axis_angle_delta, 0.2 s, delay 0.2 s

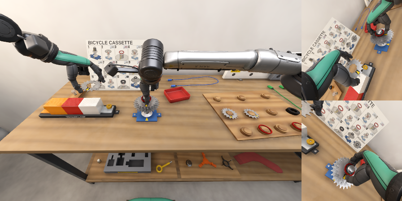R 487 19 997, -1 -2 -100, 100 9 -1, 37, tips 15 19 124, 24 71 125, 6 71 125, -10 42 57, -22 41 52. L 493 239 1058, 1 -1 -100, -81 58 -1, 74, tips 15 -6 124, 23 -99 126, 6 -92 125, -11 -43 56, -22 -42 51. Base. Head 0 33. Camera 157 0 1275, 75 0 -67, 0 -100 0

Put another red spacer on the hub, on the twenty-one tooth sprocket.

right position: 0.0 0.0 -0.5; gripper: 2.2; thumb: 0.1 0.9 -0.1; index: -0.1 -0.4 -0.1; middle: 0.0 -0.3 -0.1; ring: 0.0 -0.1 0.1; little: 0.1 -0.1 0.1
left position: 0.0 0.0 0.0; gripper: 5.9; thumb: -0.1 -0.6 0.0; middle: 0.0 0.6 -0.1; ring: 0.0 0.0 0.0; little: 0.0 0.0 0.0
base: 0.0 0.0 0.0
